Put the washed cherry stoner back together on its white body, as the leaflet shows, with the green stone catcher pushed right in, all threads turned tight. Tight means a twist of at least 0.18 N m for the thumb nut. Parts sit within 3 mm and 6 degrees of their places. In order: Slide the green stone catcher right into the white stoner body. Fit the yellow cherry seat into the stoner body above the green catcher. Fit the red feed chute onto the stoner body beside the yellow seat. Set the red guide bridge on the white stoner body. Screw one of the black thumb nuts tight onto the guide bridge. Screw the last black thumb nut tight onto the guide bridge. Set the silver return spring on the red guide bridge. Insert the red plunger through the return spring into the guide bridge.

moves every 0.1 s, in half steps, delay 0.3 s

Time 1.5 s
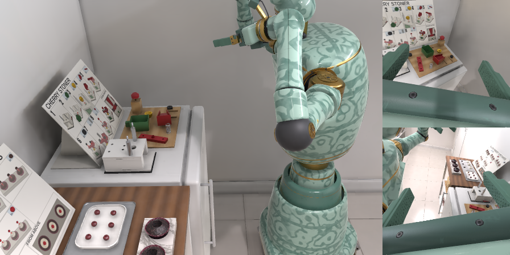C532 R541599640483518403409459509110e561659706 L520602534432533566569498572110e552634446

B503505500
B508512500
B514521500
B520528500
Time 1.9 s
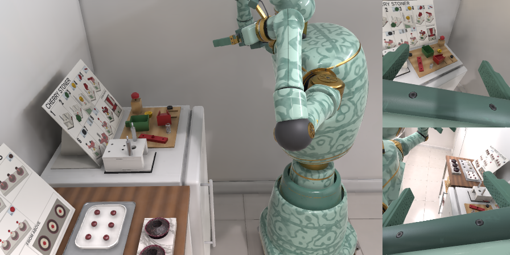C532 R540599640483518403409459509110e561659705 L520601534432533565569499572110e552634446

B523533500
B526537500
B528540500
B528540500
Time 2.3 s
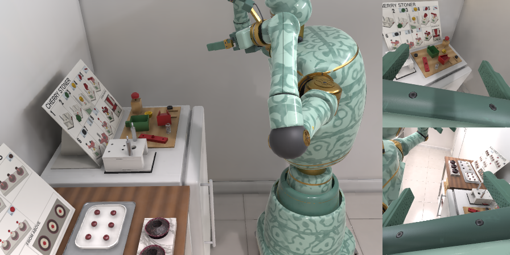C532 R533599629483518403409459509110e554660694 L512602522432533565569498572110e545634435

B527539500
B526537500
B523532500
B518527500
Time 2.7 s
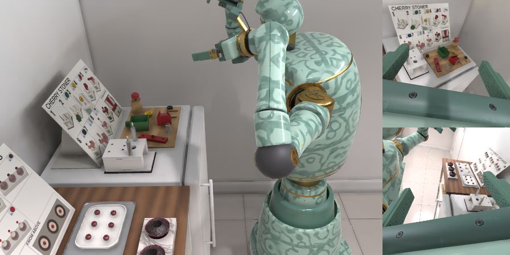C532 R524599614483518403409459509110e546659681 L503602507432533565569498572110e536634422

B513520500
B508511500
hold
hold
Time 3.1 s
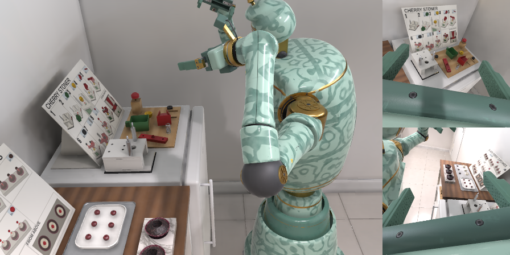C532 R515599600483518403409459509110e537659667 L494602494432533566569498572110e527634408

hold
hold
hold
hold
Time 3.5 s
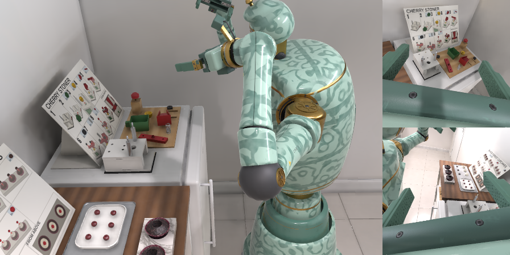C532 R514599599483518403409459509110e535659664 L493602493432533565569498572110e525634405

hold
hold
hold
hold
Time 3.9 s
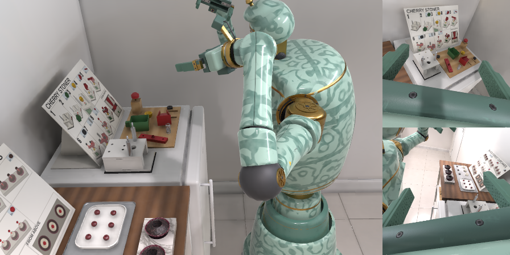C532 R514599599483518403409459509110e535659665 L493602493432533565569498572110e525634405

hold
R500500500499500497500
R493500501499502493500
R483500504497504486500e493502497
R471500508494506476500e487504495
R460502510490508466500e484508491
R448506512488512454500e482508491
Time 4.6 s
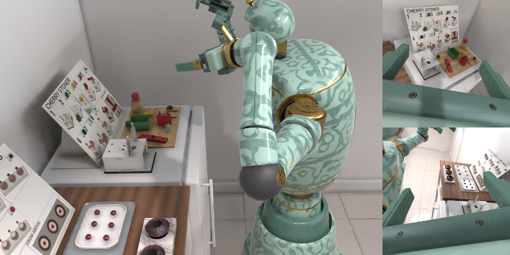C532 R514599599483518403408461509110e535660665 L493602493432533565569498572110e525634405

R439510512487514445500e478510489
R429516510487516437500e472512484
R417522508486518428500e470510484
R410530505484520421500e469510481
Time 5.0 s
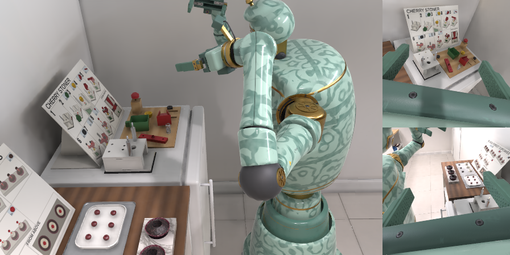C532 R506599601481516403403485517110e532661663 L493602493432533565569498572110e526634405

R402538502484520412500e466510478
R396548495485524403500e461510474
R392558489487526398500e459508473
R389568482488530394500e458506470
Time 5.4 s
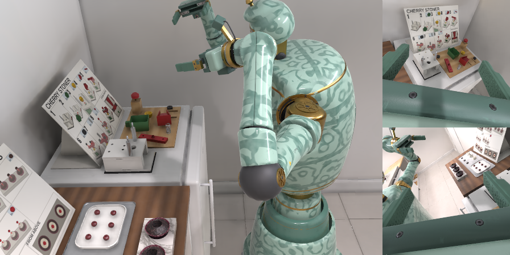C532 R489604603477516404411536527110e526663660 L493602493432533565569498572110e525634405

R392578474491532389500e457504468
R395590467493536383500e457502463
R401598463498540385500e457500461
R409606459503546385500e456498459
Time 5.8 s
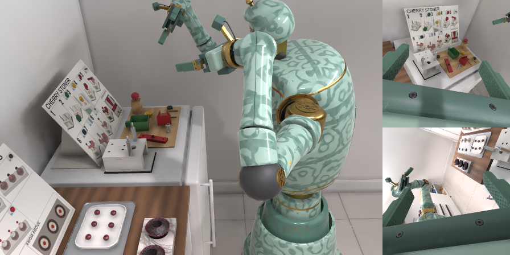C532 R467615602475524406463587532110e517664654 L493602493432533565569498572110e525634405

R416612458509552385500e456496459
R426614458514558389500
R436614460518562395500
R449610467523566404500
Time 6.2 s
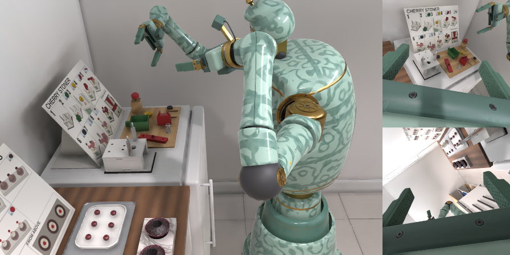C532 R446635594478541412548583527110e508664646 L493602493432533565569498572110e526634405

R457606474527570412500
R464602481532574420500
R471592491534574430500
R477580499537576439500
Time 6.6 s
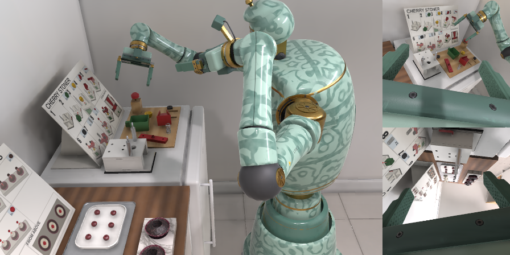C532 R432659586485566426598522500110e499662637 L493602493432533565569498572110e525634405

R483570506539574451500
R487558512539572462500e481478467
R489548517538568470500e484478470
R489536522534564479500e485482473
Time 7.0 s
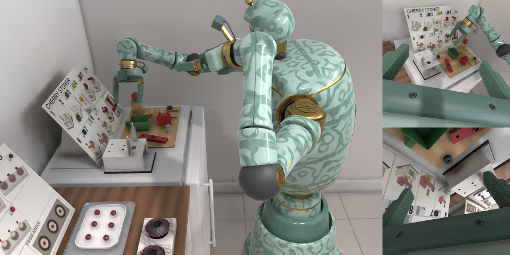C532 R425679583494587450583476449110e492659627 L493602493432533565569498572110e525634405

R489530522532558485500e488486471
R491520522530550490500
R494512519525542493500
R495508517520534497500
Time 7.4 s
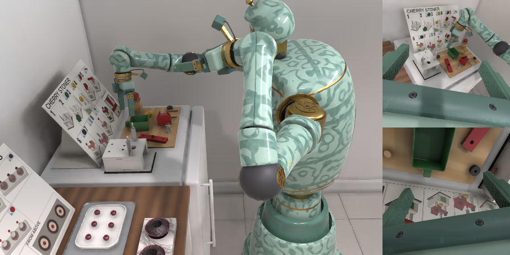C532 R422690586499597477541479411110e489655620 L493602493432533565569498572110e525634405

R497506514515526500500
R498502510511516500500
R500500504504508500500
hold
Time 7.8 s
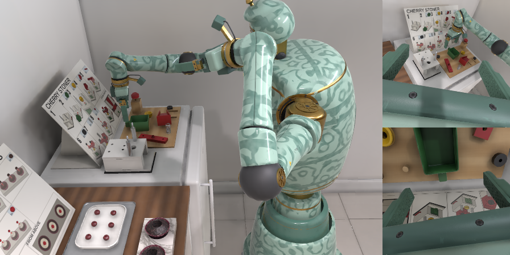C532 R420694590502600495510495401110e487653615 L493602493432533565569498572110e526634405

R502500501500500500500
hold
hold
hold
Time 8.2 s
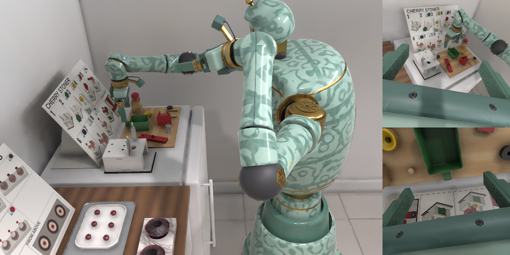C532 R420694591502600500502500400110e486652614 L493602493432533565569498572110e526634405

hold
hold
R503498499
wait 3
R498520499498502499460e501504498
R496540499498502499460e500510496
R496546499498502499460e501514498
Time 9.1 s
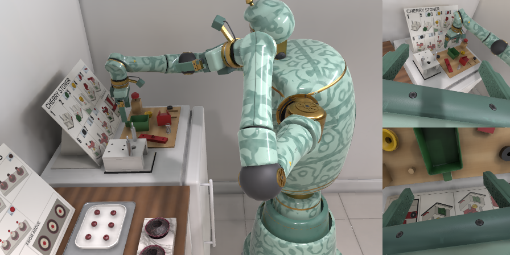C532 R420694591502600500502500400110e486652615 L493602493432533565569498572110e526634405

R496538499497502501462e500512500
R498532499
R501526498
R503518499
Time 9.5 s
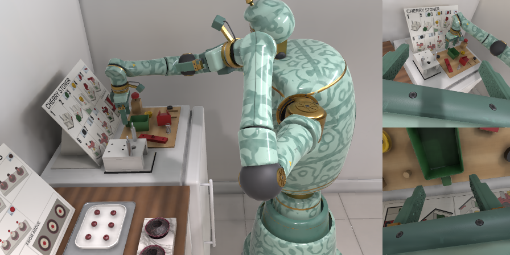C532 R420701591503600499501499400070e486654614 L493602493432533565569498572110e526634405

R500508500
hold
hold
hold
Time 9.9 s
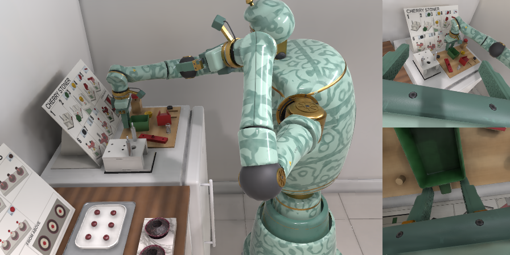C532 R419707591502600498500498400042e487657614 L493602493432533565569498572110e526634405

R502498501500500500460
R502498501500500500460
R502498501500500500463
hold
hold
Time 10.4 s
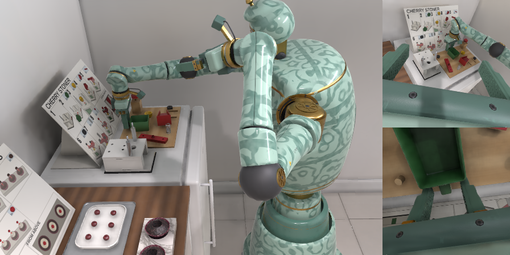C532 R419707591502600498500498400037e487657614 L493602493432533565569498572110e526634405

hold
R501478498 L517500490
R501460498500498500500 L537500478
R503452499501484498500 L557498465
R504462500501470496500 L566498458
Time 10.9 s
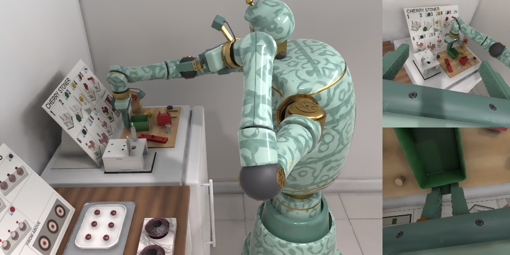C532 R419707591502600498500498400015e487657614 L493602493432533565569498572110e526634405

R507468499501464496500e497468503 L569500456
R508468497501464498500e500468506 L569500456
R510468496501462498500 L570500455
R513470494501462498500 L572498455e558520484
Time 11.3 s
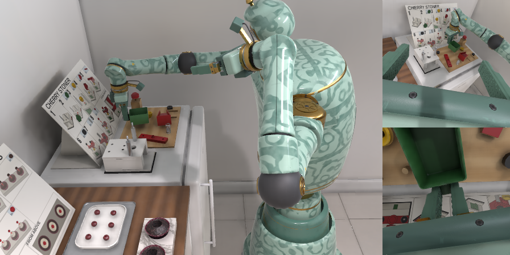C532 R420698591504600499514498401015e486652614 L505601485432533565569498573110e534635400

R516474493503462497500 L572500455e533524492
R516476491503462497500 L569502456
R518476488501462498500 L567500456
R520480487501462498500 L569500456
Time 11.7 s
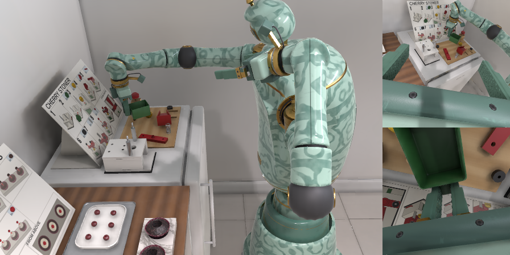C532 R422692590504600500540499409015e486646615 L519601476432533565569499573110e548639395

R521480485501460496500 L561500462
R523484485503460497500 L549500468
R523486485503460499500 L535500477
R523486485501460498500 L525500486
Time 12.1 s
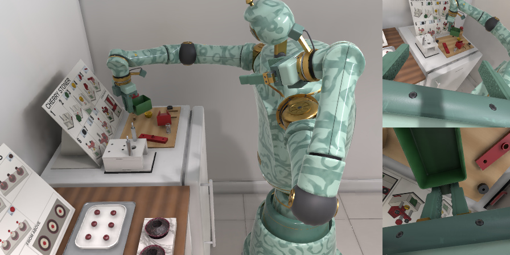C532 R426688587505600503564499423015e487643617 L533602467432533565569498573110e550643395

R524488484501460498500 L514498493
R524490484503460499500
R524492482503460499500
R526494483503460499500
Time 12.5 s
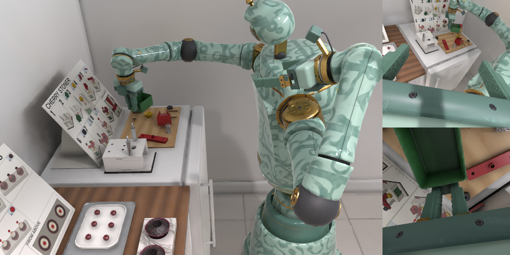C532 R430685584504600505584499445015e488640620 L539602462432533565569498572110e551643395

R526496483503460499500
R524494482503460499500
R524494482501460498500
R524496482501460498500
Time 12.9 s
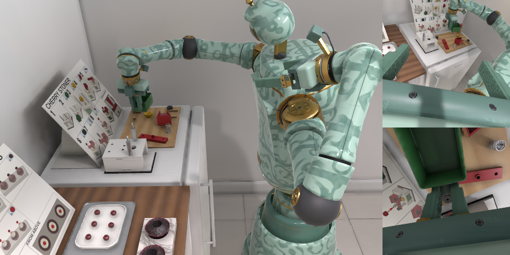C532 R435684580502600508596500472015e488638622 L540602462432533565569498572110e551643395

R524498482503460499500
R524500482503460499500
R523500479502460501500
R523500479502460501500
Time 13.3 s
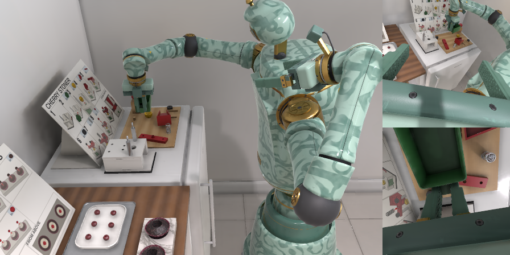C532 R440683576500600509600500501015e489637623 L540601462432533565569498572110e551643395

R523500481502460501500
R523500481502460501500
R523502479502460501500
R525502480502462501500
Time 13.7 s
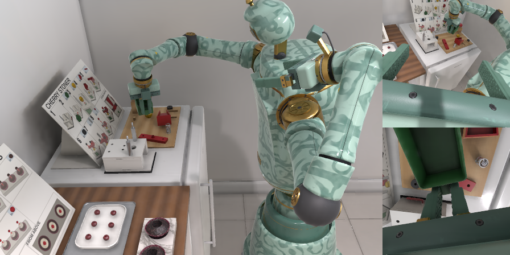C532 R445683572496599511596501530015e490636624 L540601462432533565569498572110e551643395

R523502479500462500500
R523502479500460500500
R522504478502460501500
R522504478502462501500
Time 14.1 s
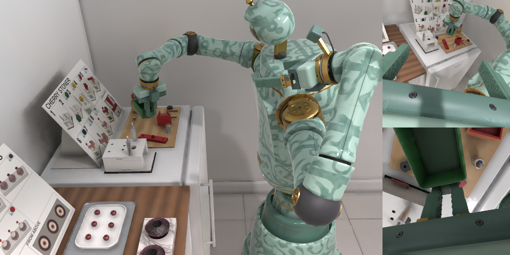C532 R450684568492599510583501555015e490635624 L540602462432533565569498572110e551643395

R522506477500462500500
R520506476499462502500
R517506474501464503500
R512506475501466503500
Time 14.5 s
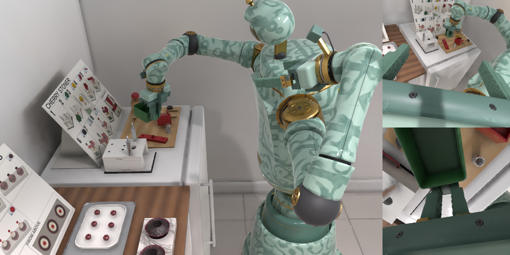C532 R454685563489599507562501579015e490635624 L540602462432533565569498572110e551643395

R509504484500478500500
hold
hold
R500498500
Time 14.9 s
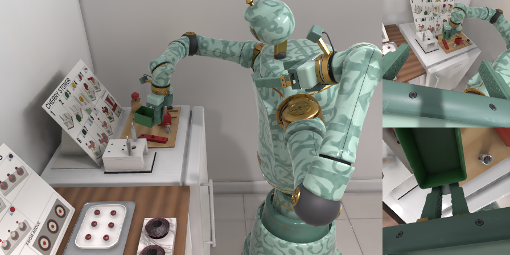C532 R457686558486599505543502590015e489635623 L540602462432533565569498572110e551643395

R503498497500500500500
R522500494501496498500
R544504487500490496500
R562512469497484492500 L502500501
